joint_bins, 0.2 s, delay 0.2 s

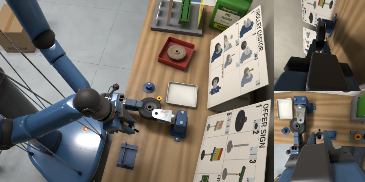R joints -22 3 117 -6 -90 10, 512 -65 200, 49 9 -87, 18 -98 0, 29. L joints -34 -6 67 -126 -44 45, 515 77 76, 100 1 0, 0 0 -100, 24. Torso joints 845. Base. Camera 615 -342 962, -13 48 -87, 98 21 -3

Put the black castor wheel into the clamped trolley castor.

128 128 128 128 128 128 0 128 132 124 128 128 128 0 128 128 128 128
